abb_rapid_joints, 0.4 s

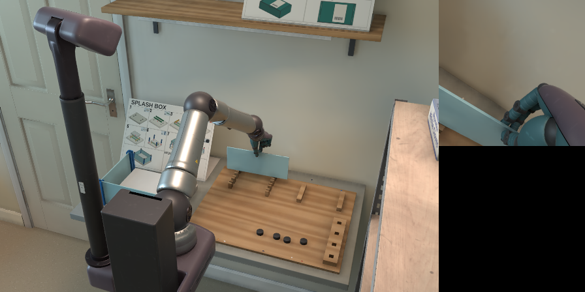R joints -6 63 -22 64 -124 -20 138, 779 -43 146, 6 0 -100, 100 -3 6, 0, tips 15 39 124, 24 52 126, 7 53 125, -10 41 57, -21 40 52. Torso joints 787. Base. Camera -816 -474 1202, 80 30 -53, 35 -94 -1
MoveAbsJ [-6.5,63.4,-22.5,64.1,-124.3,-19.9,137.7], vmax, fine, tool0;
g_MoveTo 0.0;
Set_thumb [15.2,38.5,124.4];
Set_index [24.4,51.8,125.8];
Set_middle [6.8,52.9,125.1];
Set_ring [-9.7,41.2,57.1];
Set_little [-21.4,40.3,52.2];
Set_torso [787.2];
Set_base [0.0,0.0,0.0];

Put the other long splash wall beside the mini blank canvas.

MoveAbsJ [-13.3,52.1,-29.5,70.7,-129.5,-24.9,145.4], vmax, fine, tool0;
g_MoveTo 0.3;
Set_thumb [17.1,53.6,118.3];
Set_index [22.0,44.2,122.3];
Set_middle [5.8,46.8,121.7];
Set_ring [-9.8,41.7,56.4];
Set_little [-21.5,41.6,50.9];
Set_torso [786.3];
